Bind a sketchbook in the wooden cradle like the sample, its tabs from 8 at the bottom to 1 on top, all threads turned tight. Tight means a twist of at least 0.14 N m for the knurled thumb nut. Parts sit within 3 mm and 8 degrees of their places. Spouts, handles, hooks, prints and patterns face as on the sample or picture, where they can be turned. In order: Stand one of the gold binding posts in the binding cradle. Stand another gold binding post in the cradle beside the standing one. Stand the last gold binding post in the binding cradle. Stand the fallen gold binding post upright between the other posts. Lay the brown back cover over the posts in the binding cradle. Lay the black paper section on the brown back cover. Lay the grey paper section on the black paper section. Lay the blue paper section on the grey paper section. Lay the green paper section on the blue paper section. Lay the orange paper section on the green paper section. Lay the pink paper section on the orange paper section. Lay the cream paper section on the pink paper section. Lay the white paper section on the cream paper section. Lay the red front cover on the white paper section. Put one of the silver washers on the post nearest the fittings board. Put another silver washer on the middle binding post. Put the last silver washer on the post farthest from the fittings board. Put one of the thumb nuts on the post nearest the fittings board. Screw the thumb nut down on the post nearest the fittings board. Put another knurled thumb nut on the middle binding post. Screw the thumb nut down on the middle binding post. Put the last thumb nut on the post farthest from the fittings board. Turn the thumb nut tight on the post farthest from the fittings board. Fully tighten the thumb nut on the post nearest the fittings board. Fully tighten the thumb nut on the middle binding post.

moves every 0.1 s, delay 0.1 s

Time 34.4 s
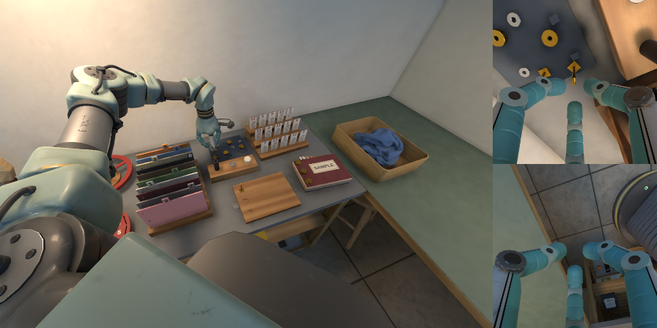C549 R646596192500600500412500547022t500481647i516509646m484509646e628550257 L466636397500600500536500407023t500519647i517490646m484490647e424551346 E528548

hold
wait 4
L501507499500500499500t500495500i496503500m504502500
L501517499
L501530499
L500535499t500496498i496502498m505503497
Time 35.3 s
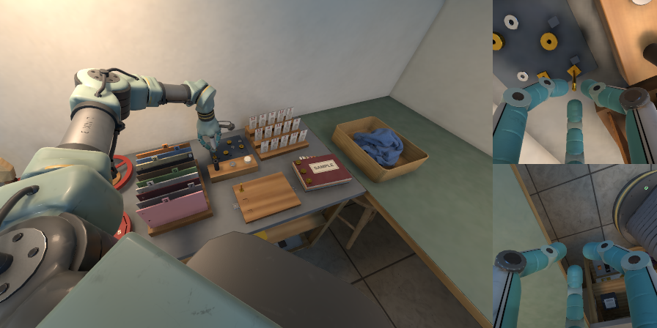C549 R646596192500600500412500547022t500481647i516509646m484509646e628550257 L466641397500600500536500407015t500515647i513492647m487492647e425554346 E528548

L499531499t500499500i499501500m501501500
L500521499
L500510499t500501501
hold
hold
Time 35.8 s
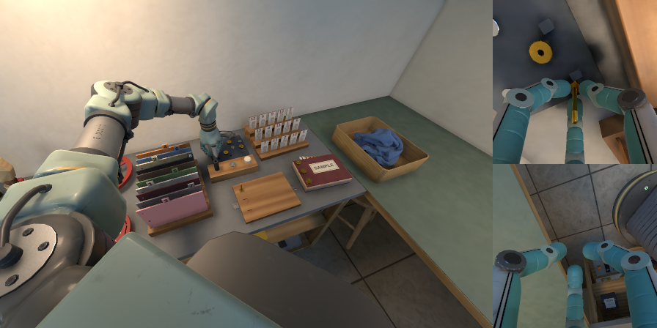C549 R646596192500600500412500547022t500481647i516509646m484509646e628550257 L466650397500600500536500407012t500514647i512493646m488493647e427559346 E528548

hold
Lt500496500i496502500m504502500
Lt500495500m505503500
Lt500495500i496502500
Lt500495500i495502500m505503500
Lt500495500i495502500m505503500
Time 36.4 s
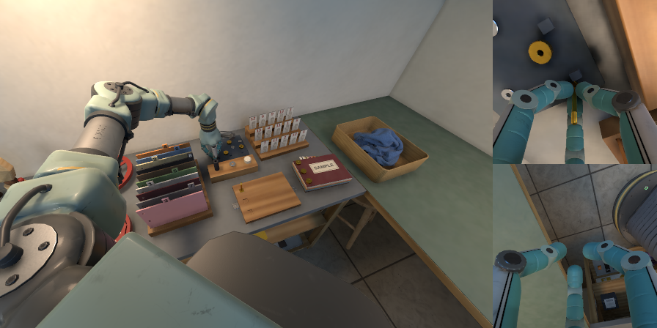C549 R646596192500600500412500547022t500481647i516509646m484509646e628550257 L466650397500600500536500407004t500509647i509495647m492495647e427559346 E528548

Lt500498499i498501499m503502498
Lt500497497i496503496m505503496
hold
hold
Li496502498m504502498
